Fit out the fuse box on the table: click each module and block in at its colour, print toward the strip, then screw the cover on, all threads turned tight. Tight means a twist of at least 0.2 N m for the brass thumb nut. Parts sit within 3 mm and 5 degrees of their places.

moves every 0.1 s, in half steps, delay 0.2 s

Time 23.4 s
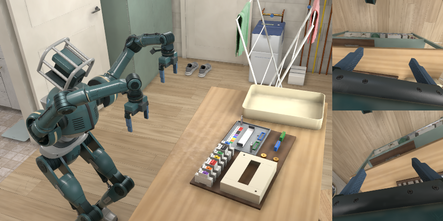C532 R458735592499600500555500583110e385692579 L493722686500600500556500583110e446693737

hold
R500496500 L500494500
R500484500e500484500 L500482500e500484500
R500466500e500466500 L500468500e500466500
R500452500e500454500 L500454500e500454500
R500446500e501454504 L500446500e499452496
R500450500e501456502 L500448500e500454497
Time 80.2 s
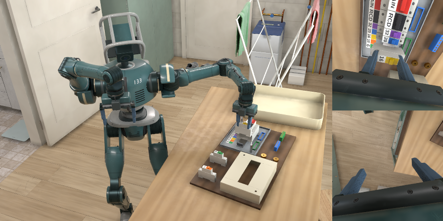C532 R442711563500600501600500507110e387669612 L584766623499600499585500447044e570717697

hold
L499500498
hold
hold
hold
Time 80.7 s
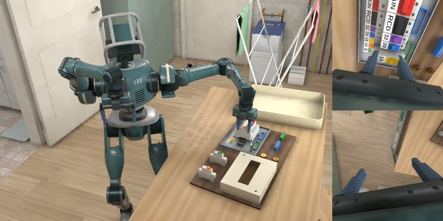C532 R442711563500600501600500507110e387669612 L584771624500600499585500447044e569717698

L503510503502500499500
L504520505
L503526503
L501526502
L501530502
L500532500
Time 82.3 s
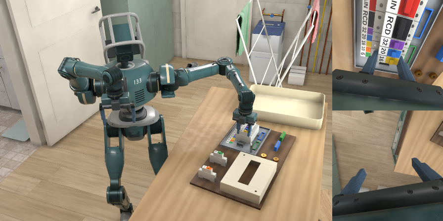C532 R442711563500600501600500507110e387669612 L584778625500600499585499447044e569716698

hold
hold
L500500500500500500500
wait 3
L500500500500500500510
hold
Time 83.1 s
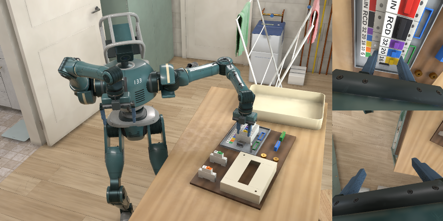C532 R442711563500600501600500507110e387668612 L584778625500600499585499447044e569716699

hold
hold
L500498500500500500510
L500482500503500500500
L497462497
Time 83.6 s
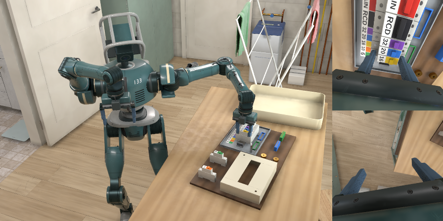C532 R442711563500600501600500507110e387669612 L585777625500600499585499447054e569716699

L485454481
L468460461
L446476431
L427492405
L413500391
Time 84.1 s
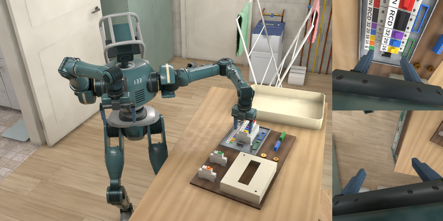C532 R442711563500600501600500507110e387669612 L581769621500600500585500447064e570717695

L411502389
L410500387498500501500
L412500386
L411500389e475518375
L410502387
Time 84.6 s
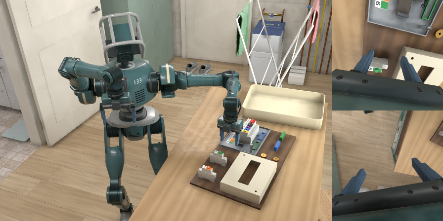C532 R442711563500600501600500507110e387668612 L560768594501600500585500447064e573724667

L415500394
L420502400
L442502426
L462506454
L482506478
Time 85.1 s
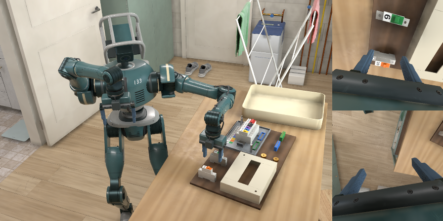C532 R442711563500600501600500507110e387669612 L537767566501600500585500447064e562728636

hold
hold
hold
L503518500
L502538499498500501500
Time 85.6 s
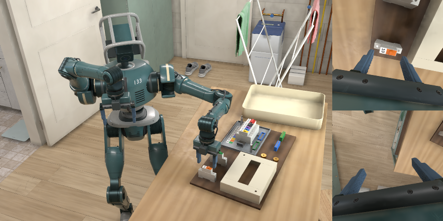C532 R442711563500600501600500507110e387669612 L532768560501600500585499447064e558728629

L500550500
L501546502500500500469
L501528502
hold
hold
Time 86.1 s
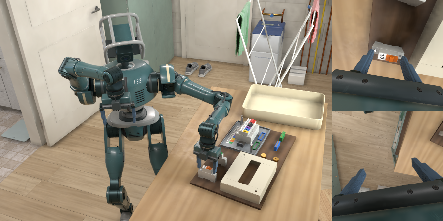C532 R442711563500600501600500507110e387669612 L532777560500600499585499447061e558732630

L500500500
hold
L500496500
L500482500
L500460500
L505428506
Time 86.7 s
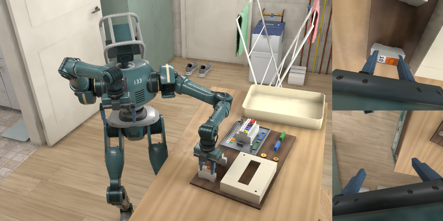C532 R442711563500600501600500507110e387669612 L532778560500600500585499447044e558732631

L515408519
L537416545e529462541
L558442571e543474571
L575470591
L580490600
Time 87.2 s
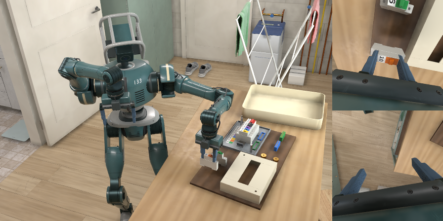C532 R442711563500600501600500507110e387669612 L534762563500600499585499447044e561726633

L584498602500500500500
L583500605
L583500605
L583500605
L584502602
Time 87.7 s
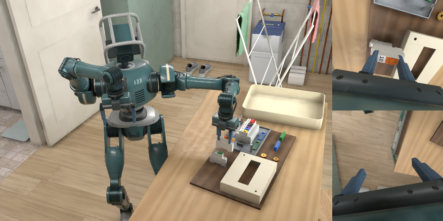C532 R442711563500600501600500507110e387669612 L555757587500600499585499447044e572723661

L580510600
L567534585
L550558565
L530562537
L514546517
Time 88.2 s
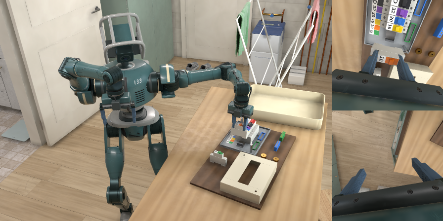C532 R442711563500600501600500507110e387669612 L578761615499600499585500447044e572719690

L504524505
hold
hold
hold
hold
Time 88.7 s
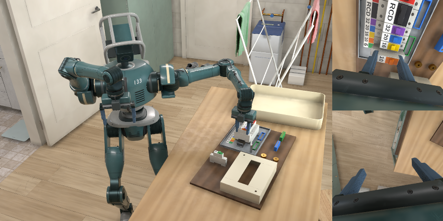C532 R442711563500600501600500507110e387669612 L582771620500600499585500447044e570717695

hold
hold
L499500498
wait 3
L503510503502500499500
L504520505504500499500
L502526506
L500526503e502508499
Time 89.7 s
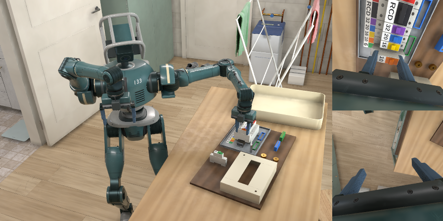C532 R442711563500600501600500507110e387669612 L582772620500600499585500447044e570717695

L501528502
L500530500
L501534502
L500542500502500499500
L500544500
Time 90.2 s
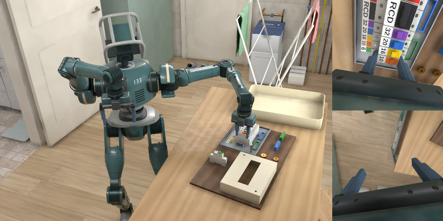C532 R442711563500600501600500507110e387668612 L582777621500600500585500447044e570718695

L500542500
L500532500
L500520500
L500508500
L500498500
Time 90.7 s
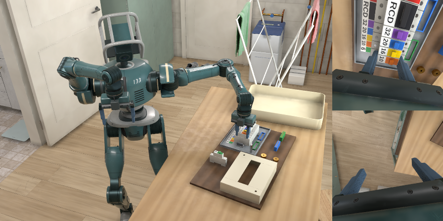C532 R442711563500600501600500507110e387668612 L582778621501600500585500447044e570718695

L500496500
hold
hold
hold
L500500500500500500500
hold
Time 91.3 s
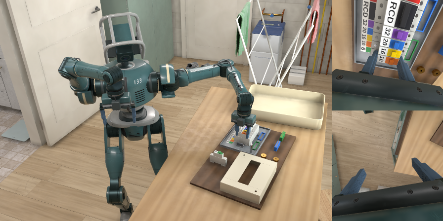C532 R442711563500600501600500507110e387669612 L582778621500600500585500447044e570718695

hold
hold
L500500500500500500510
hold
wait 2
L500498500
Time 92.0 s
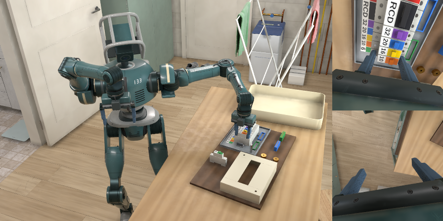C532 R442711563500600501600500507110e387668612 L582777621500600500585500447054e570717695

L500484500503500500500
L499464498503500500510
L487456485
L471458467
L445474442
L424490420498500501500
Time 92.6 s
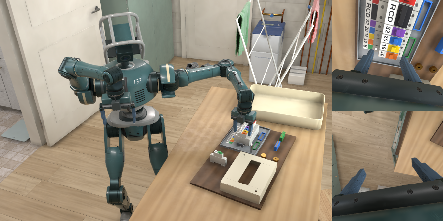C532 R442711563500600501600500507110e387668612 L582773621500600501585500447064e571718694

L410498406
L409500404
L410500406498500501500
L417500415
L437502436
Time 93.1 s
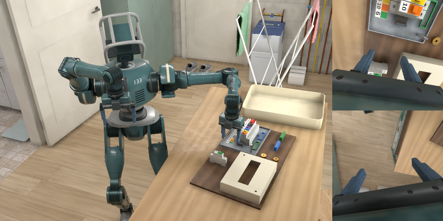C532 R442711563500600501600500507110e387668612 L562767600500600501585500447064e573722674

L461506459
L485504481
L495502494
hold
hold
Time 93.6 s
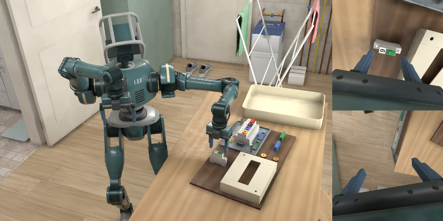C532 R442711563500600501600500507110e387668612 L548768586500600500585500447064e571726657

hold
hold
hold
L501502502
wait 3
L498520501
L498538501
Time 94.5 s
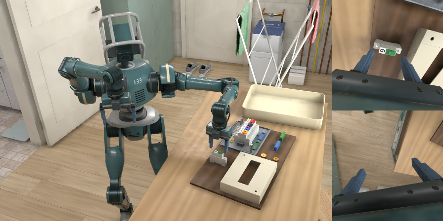C532 R442711563500600501600500507110e387668612 L548768586500600500585500447064e571726657

L500548503
L500544500499500498469
L500530500
hold
hold
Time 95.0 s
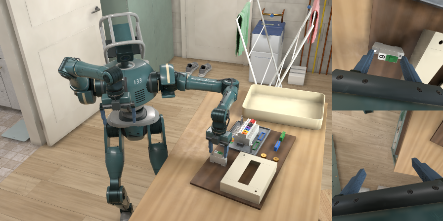C532 R442711563500600501600500507110e387668612 L548777586500600500585499447064e571727658

hold
hold
hold
hold
L500496500
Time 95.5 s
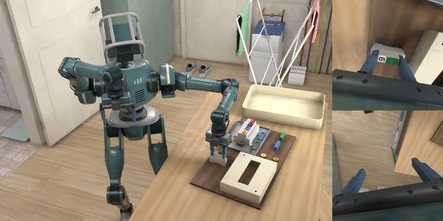C532 R442711563500600501600500507110e387668612 L548778586501600499585499447048e571728658

L503480503
L509462508
L531456529
L556462552
L579476577
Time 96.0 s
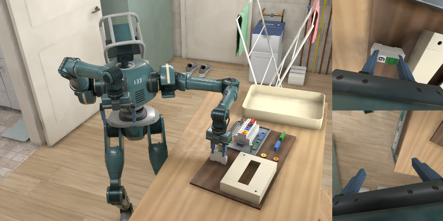C532 R442711563500600501600500507110e387668612 L549775587501600499585499447044e571727659

L593490592
L597498596
L589502590e492478594
L567506569e491490567
L543508543
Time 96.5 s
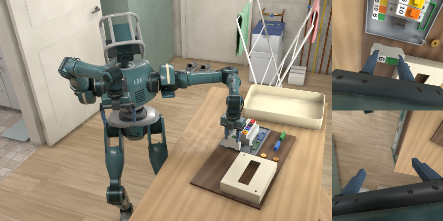C532 R442711563500600501600500507110e387668612 L569770606500600499585499447044e573720682

L519506520500500500500
L506502508
hold
hold
hold
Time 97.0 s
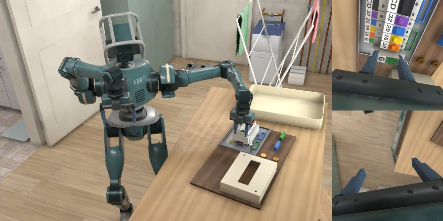C532 R442711563500600501600500507110e387668612 L579771617500600499585500447044e571718692

hold
L499498498
hold
L499500498
L499500498
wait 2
L503500503503500500500
L505504506504500499500
